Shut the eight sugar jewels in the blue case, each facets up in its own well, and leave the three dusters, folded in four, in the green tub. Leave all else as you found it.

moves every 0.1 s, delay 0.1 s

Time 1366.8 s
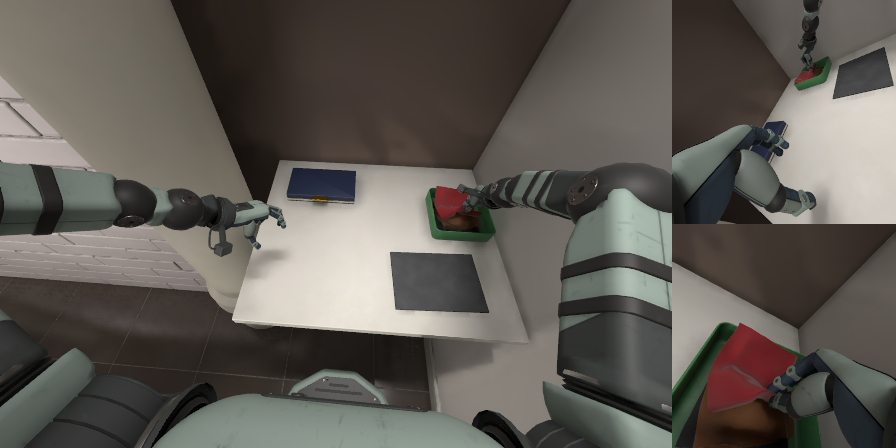C554 R599653375483598506551503586000t508530605i519538604m506543606r492536547e582558299 L460626332519598495435508424060t513497604i520424606m505425605r492466556e398533279 E505554

R500504491504498493500
R500504491504498494500
R499504491504498494500
R499504492505498493500
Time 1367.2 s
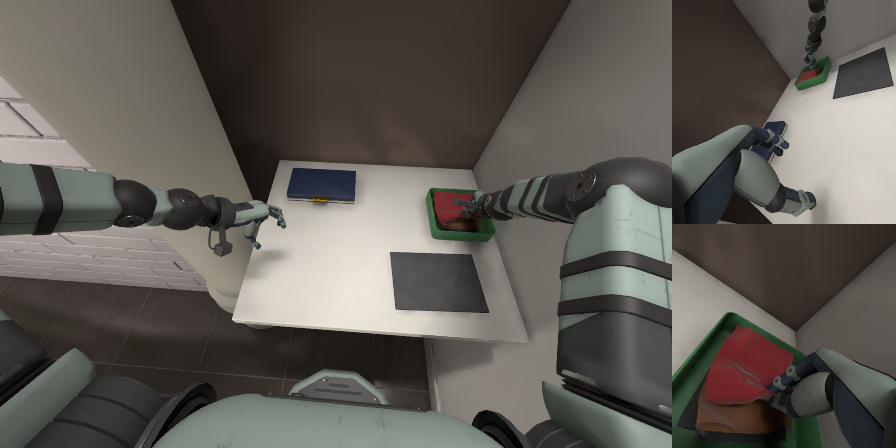C554 R600655372493599512547493588000t508530605i519538604m506543606r492536547e580556299 L460626332519598495435509424060t513497604i520424606m505425605r492466556e398533279 E505554

R499504492505498493500
R499504492505499494500
R499503493504499494500
R500502494504499495500
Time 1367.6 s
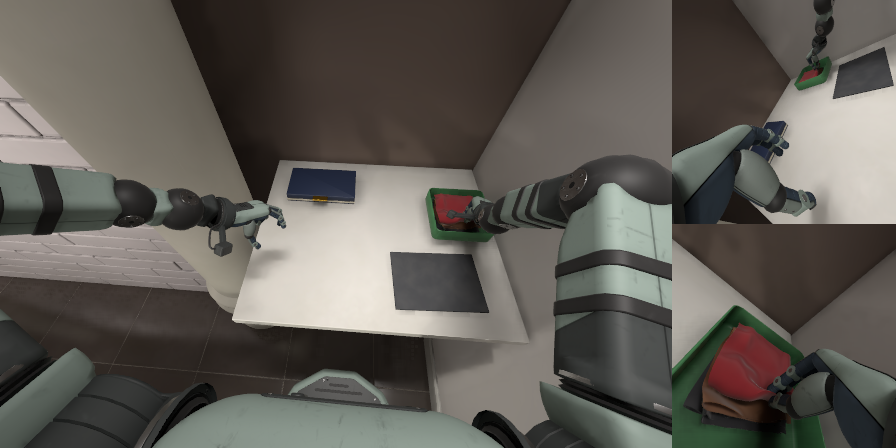C554 R599657369502598519544482588000t508530605i519538604m506543606r492536547e579556300 L460626332519598495435509424060t513497604i520424606m505425605r492466556e398533279 E505554

R500502495503499496500
R500501496
R500500497501500499500
hold
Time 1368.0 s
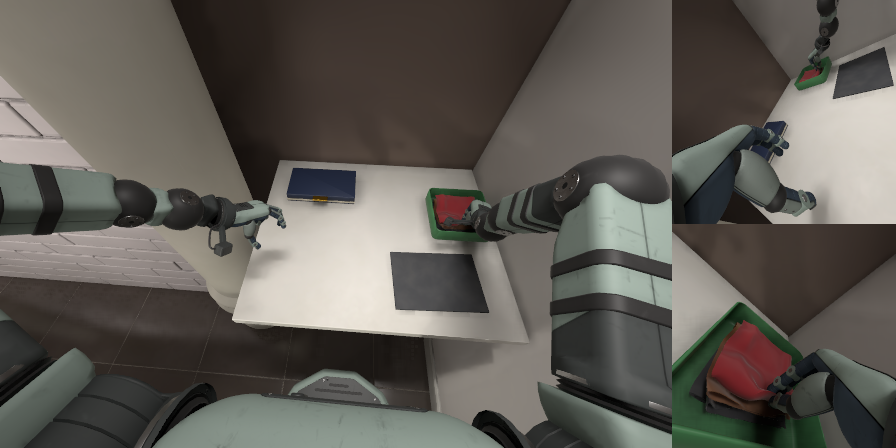C554 R600658368507597522542477588000t508530605i519538604m506543606r492536547e577557300 L460626332519598495435509424060t513497604i520424606m505425605r492466556e398533279 E505554

hold
hold
hold
R500500500
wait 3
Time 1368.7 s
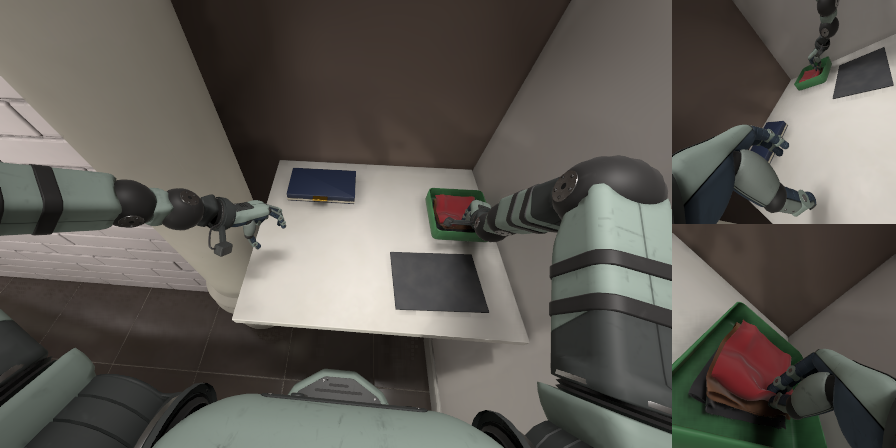C554 R600658368507597523542476588000t508530605i519538604m506543606r492536547e577557300 L460626332519598495435509424060t513497604i520424606m505425605r492466556e398533279 E505554

hold
Rt508532484i496489494m498484490
Rt506518493i499500499m499495495r500499503
Rt505501499i501511502m500506498r500500506
Rt505494500i501514501m500510499r500498507
Rt505492500i500513500m499510500r500499506
Rt501493501i500508500m500506501r500499503
